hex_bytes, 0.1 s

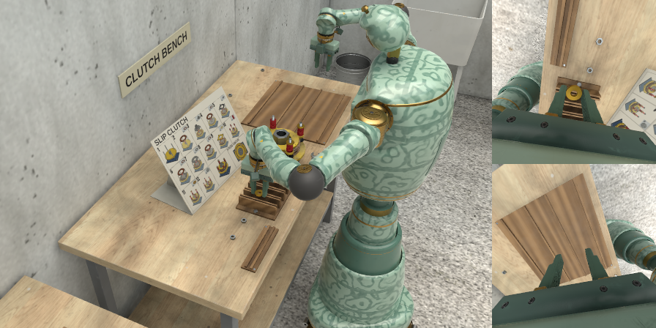R 317 1056 1946, 0 100 0, 81 0 -58, 43. L 37 1139 1257, 0 100 0, -91 0 41, 29. Base. Camera 1273, 0 63 78, 100 1 0

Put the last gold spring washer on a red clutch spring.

8008008008008008009C46F384A7B5800800800FFF800800800
